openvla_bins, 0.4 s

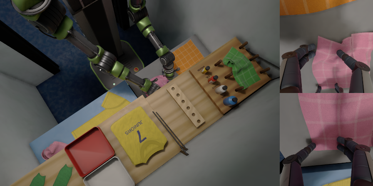R 48 -36 1411, 1 20 98, 54 82 -17, 55, tips 0 -37 145, 12 35 147, -12 36 147. L 203 -115 1426, 0 18 98, 34 92 -17, 55, tips 0 36 145, 12 -36 146, -12 -36 147. Base. Camera 1376, 0 -19 -98

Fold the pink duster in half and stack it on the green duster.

128 128 128 128 128 128 114 128 128 128 128 129 128 128 128 128 128 128 129 128 128 128 117 128 130 129 128 128 128 128 128 128 128 128 128
